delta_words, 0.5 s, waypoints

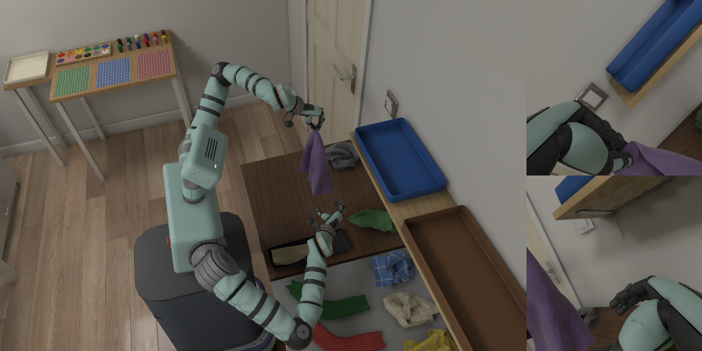R 119 1301 926, -26 34 90, 95 -9 30, 55, tips 13 6 105, 18 73 105, 4 73 105. L 95 1070 1107, 17 98 4, -96 18 -22, 0, tips 13 -29 105, 18 -41 105, 6 -41 106. Base. Camera 2262, -7 76 64, 100 9 0

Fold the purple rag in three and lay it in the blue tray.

R right 0 open 1t500499500i500500500m500499500 L right 0t501477490i497514493m498508495 B500500500
